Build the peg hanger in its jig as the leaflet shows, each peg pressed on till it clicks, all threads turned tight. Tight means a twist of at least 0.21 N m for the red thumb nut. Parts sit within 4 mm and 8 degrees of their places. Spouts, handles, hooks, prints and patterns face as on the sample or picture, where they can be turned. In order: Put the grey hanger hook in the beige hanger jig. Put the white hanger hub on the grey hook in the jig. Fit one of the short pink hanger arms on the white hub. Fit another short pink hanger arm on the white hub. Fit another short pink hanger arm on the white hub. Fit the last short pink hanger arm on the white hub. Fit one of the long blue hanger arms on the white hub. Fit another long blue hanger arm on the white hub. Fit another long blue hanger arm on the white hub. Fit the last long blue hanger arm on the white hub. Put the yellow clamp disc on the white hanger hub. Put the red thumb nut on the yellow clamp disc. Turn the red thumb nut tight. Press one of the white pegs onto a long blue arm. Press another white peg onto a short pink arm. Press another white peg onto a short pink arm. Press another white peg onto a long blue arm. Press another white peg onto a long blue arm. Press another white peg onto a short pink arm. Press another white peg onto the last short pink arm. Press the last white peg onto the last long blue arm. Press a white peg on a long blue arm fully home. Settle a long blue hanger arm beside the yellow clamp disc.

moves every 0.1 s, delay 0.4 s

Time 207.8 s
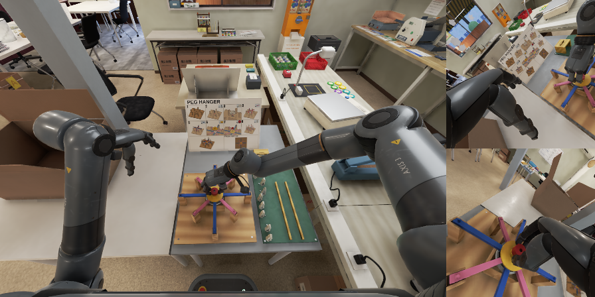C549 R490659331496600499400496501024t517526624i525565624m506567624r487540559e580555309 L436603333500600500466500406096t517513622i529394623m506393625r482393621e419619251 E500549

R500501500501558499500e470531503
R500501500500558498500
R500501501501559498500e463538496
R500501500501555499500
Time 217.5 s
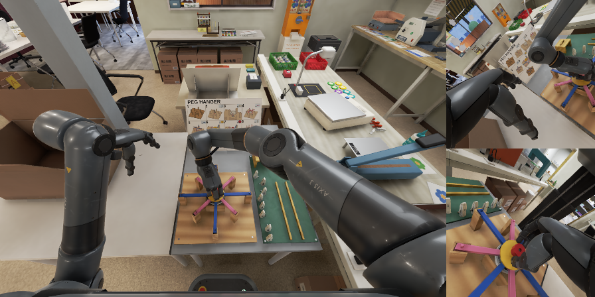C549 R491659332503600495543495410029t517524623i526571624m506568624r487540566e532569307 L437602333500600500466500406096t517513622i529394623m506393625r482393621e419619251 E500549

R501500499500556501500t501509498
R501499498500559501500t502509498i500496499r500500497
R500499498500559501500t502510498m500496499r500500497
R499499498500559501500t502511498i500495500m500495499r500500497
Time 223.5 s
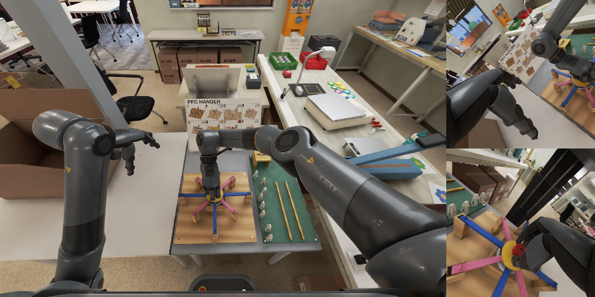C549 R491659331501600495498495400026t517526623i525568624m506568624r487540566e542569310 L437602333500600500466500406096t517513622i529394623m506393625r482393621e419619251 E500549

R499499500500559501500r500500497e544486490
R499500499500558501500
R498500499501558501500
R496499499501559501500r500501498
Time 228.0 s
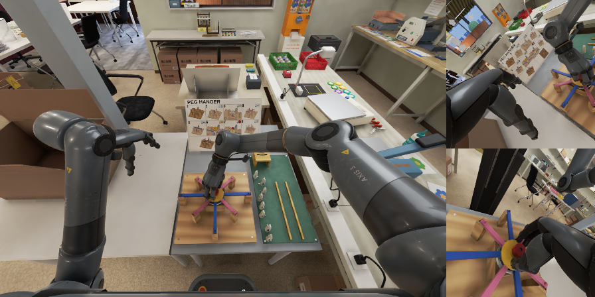C549 R491660331498600496459495409037t517520623i526573625m506573625r487540566e555567311 L437603333500600500466500406096t517513622i529394623m506393625r482393621e419619251 E500549

R499500500500485500500t500510500i500496499m500494499
Rt501507498i500495498m500497498
Rt502522493i499488496m500491495r500500498
Rt504535485i498480493m500483492r500500497
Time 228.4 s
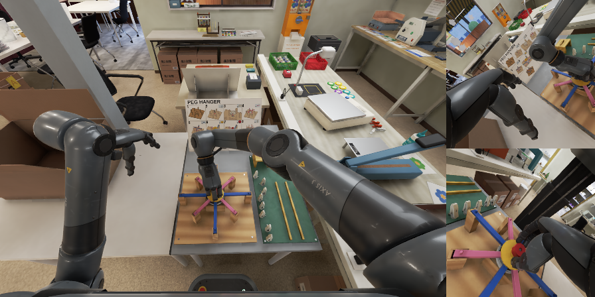C549 R491659332502600495535495406028t517524623i525568625m506568625r487540566e533570307 L437603333500600500466500406096t517513622i529394623m506393625r482393621e420619251 E500549

Rt505537483i498479492m500482491
Rt505538483i498477492m500480491r500500497
Rr500500497
R500500500500508500500
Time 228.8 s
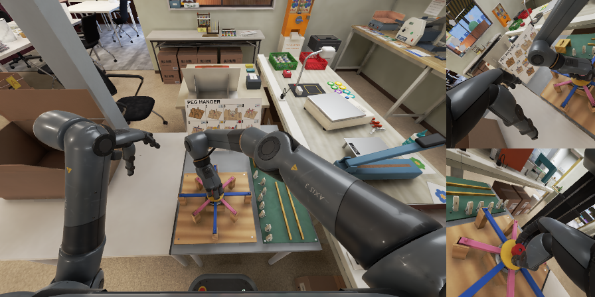C549 R490659332503600496547495412023t517526624i525566625m506565625r487540566e530570306 L436603333500600500466500406096t517513622i529394623m506393625r482393621e419619251 E500549

R500500499500521500500r500500497
R501500499500534500500
R501500499500542500500
R501500499500547501500r500501498e546493511
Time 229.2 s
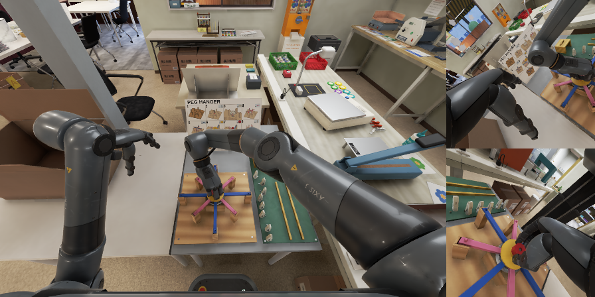C549 R490660332503600496547495412021t516528623i525566625m506564625r487540562e530570306 L437603333500600500466500406096t517513622i529394623m506393625r482393621e419619251 E500549

R501500499500548501500
R501500499500549501500
R500500499500549501500t507538483r500501499
R500500499500549501500
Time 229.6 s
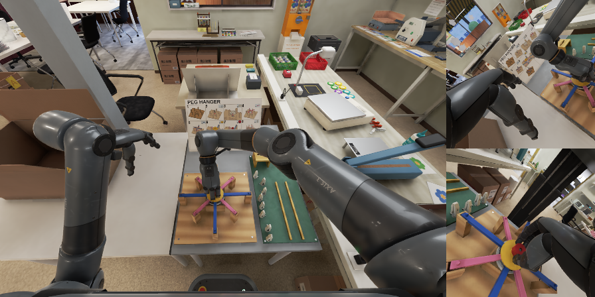C549 R490660332501600495504495400021t515528623i525566625m506564625r487540559e541570309 L437603333500600500466500406096t517513622i529394623m506393625r482393621e420619251 E500549

R500500498500549501500
R500500498500549500500t508538483r500501499
R500500499500549500500
R499500499501548501500
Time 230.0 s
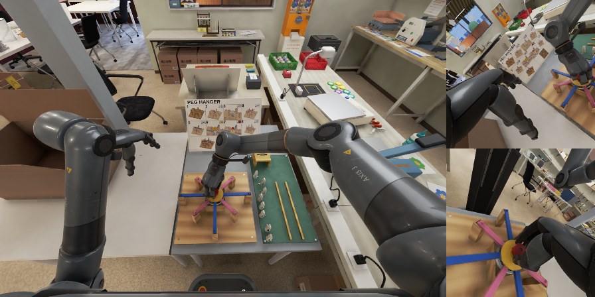C549 R490660331498600496445496417021t515527623i525565625m506565625r487541558e563566311 L437603333500600500466500406096t517513622i529394623m506393625r482393621e419619251 E500549

R499500498501549501500
R498500498500549501500
R498500499500549500500e473469512
R499500500501549500500
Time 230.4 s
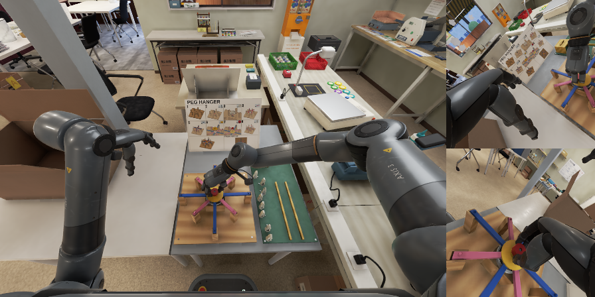C549 R490660331496600499402496483021t516527623i525566625m506564625r486543557e579562308 L436603333500600500466500406096t517513622i529394623m506393625r482393621e419619251 E500549

R500501500501549499500
R500500499501548499500
R500500499501548499500
R500501500501549499500
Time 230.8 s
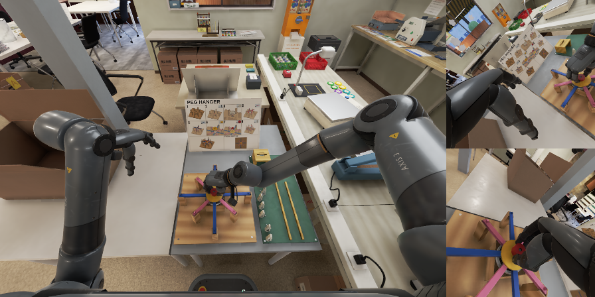C549 R489659331495600501414495551021t516527623i525565625m506564625r486543557e576550311 L436603333500600500466500406096t517513622i529394623m506393625r482393621e419619251 E500549

R500501500500549499500e473529500
R499501500500549499500
R499500500501548498500e471529496
R500500500500544498500
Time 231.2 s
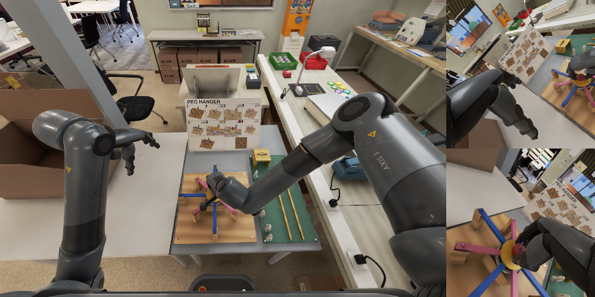C549 R489659331497600504461495592021t516527623i525566625m506564625r486543557e567553313 L437602333500600500466500406096t517513622i529394623m506393625r482393621e419619251 E500549

R499500500500538499500
R500500500500525499500
R500500499501511499500
Re496499500
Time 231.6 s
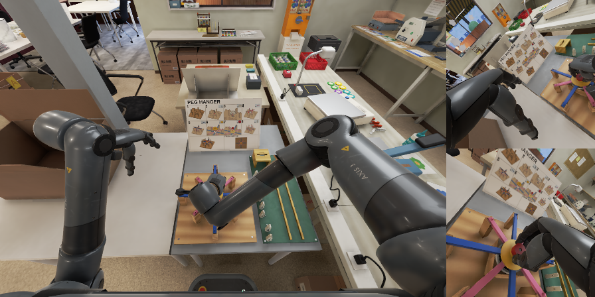C549 R489659332501600504539496592021t516527623i525566625m506564625r486543557e557565312 L437603333500600500466500406096t517513622i529394623m506393625r482393621e419619251 E500549

R500500500500500500500
hold
hold
Rt505528490i499483495m500487495
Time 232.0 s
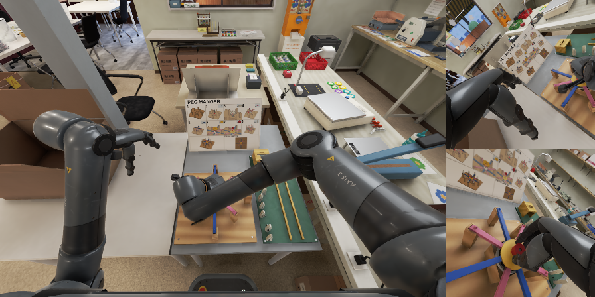C549 R489659331503600504571495570021t516527623i525566625m506564625r486543557e551572310 L437603333500600500466500406096t517513622i529394623m506393625r482393621e419619251 E500549

Rt501508498i500495499m500496499
Rt500499500i500501500m500501500
Rt500499500i500501500
Rt500499500i500502500m500502500
Rt500498500i500502500m500502500
Rt500495499i501505499m500506499r500499502
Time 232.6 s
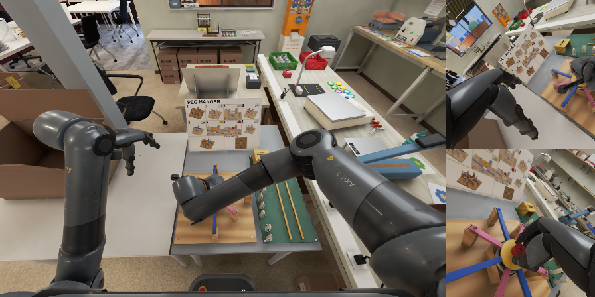C549 R489659332503600504571495570023t516526623i525566625m506565625r486543557e550572310 L437603333500600500466500406096t517513622i529394623m506393625r482393621e419619251 E500549

Rt501493500i501506499m500508499r500499505
Rt501496500m500506499r500499505
Ri500502500r500499505
R500500500500496500500t500501500r500499505
R500500500500483500500m500499500r500499505
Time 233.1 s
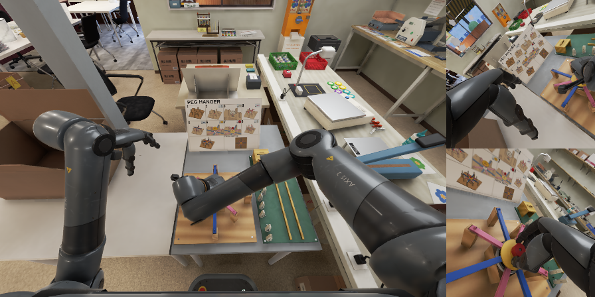C549 R489659332503600503571495570032t516522623i526571625m506570625r487542557e550572310 L437603333500600500466500406096t517513622i529394623m506393625r482393621e419619251 E500549

R501499500500467500500e517480506
R501499500500453500500e522468508
R501500499500445500500
R501500499500442501500e530465503
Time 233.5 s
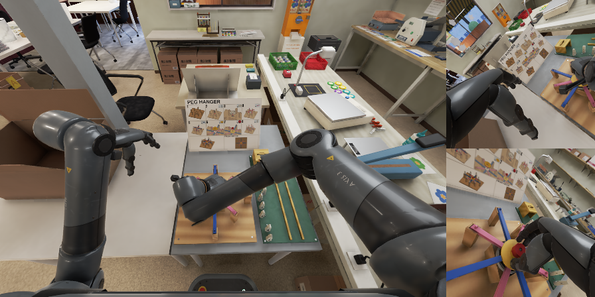C549 R489659332503600504567495574039t517519623i526574625m506574624r487541564e551571310 L437603333500600500466500406096t517513622i529394623m506393625r482393621e419619251 E500549

R501499499499441501500
R501499499499441500500e533475496
R501500499500440501500e531485494 Le500500501
R501500499499440501500
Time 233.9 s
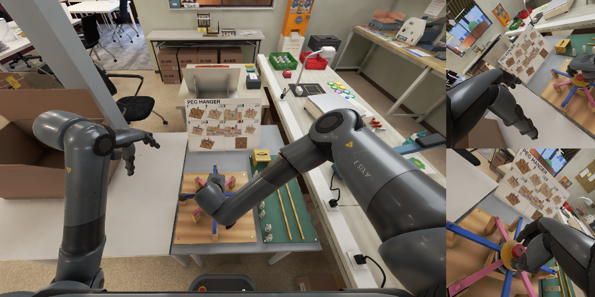C549 R489659332501600505514494599037t517520623i526574625m506573624r487540567e559560313 L437602333500600500466500406096t517513622i529394623m506393625r482393621e419619251 E500549

R502500500499441500500
R504501501499441500500
R505501502499441500500
R504500503499441500500
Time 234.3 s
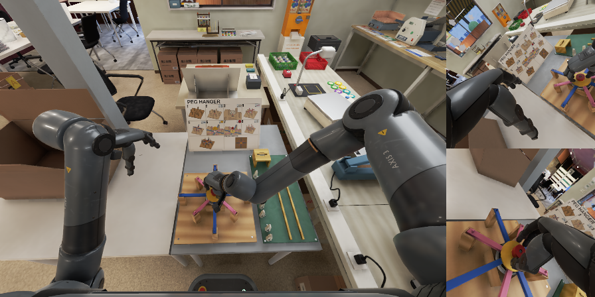C549 R489659331496600504425494566037t517520623i526574625m506573624r487540567e572550312 L437602333500600500466500406096t517513622i529394623m506393625r482393621e419619251 E500549

R500500502499441500500
R498499502499441500500
R497499502499441500500
R498499502499441500500e433508504
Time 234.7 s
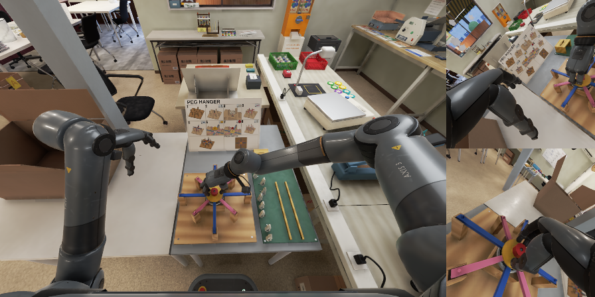C549 R490660331496600500401496486037t517520623i526574625m506573624r487540567e581560308 L436602333500600500466500406096t517513622i529394623m506393625r482393621e419619251 E500549

R498499501499443500500t500503500i500496500m500498500
R497498501500451500500t500508500i499491500m500492500
R497499500500461500500t500511500i499488500m500489500
R498500500500478499500t500511500i499492500m500489500
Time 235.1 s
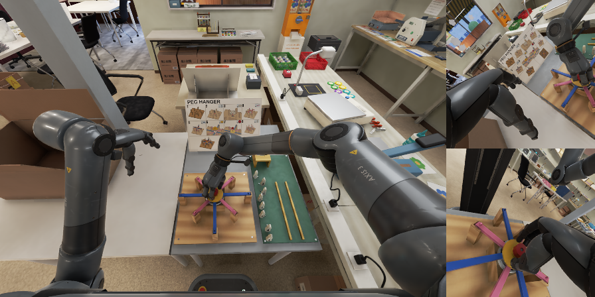C549 R491660331498600496448495415037t517520623i526574625m506573624r487540567e563567311 L437603333500600500466500406096t517513622i529394623m506393625r482393621e419619251 E500549

Rt500500499i500499500m500501500
Rt501516495i499493497m500495497r500500498
Rt503530488i499485494m500488493r500500497
Rt504538484i498480493m500482492
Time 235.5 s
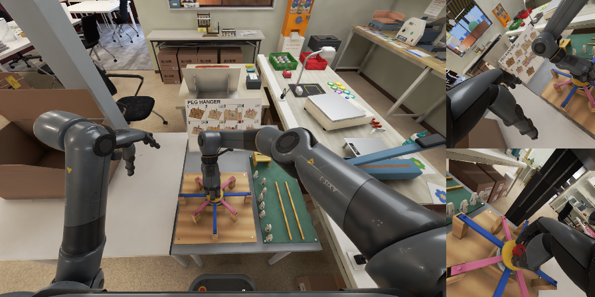C549 R491660332501600495511494401025t517525624i525566625m506567625r487540567e540570309 L437603333500600500466500406096t517513622i529394623m506393625r482393621e420619251 E500549

Rr500500497
Rt504530489i499484495m500485494r500500497
Rt503526491i499486495m500487495
Rr500500497
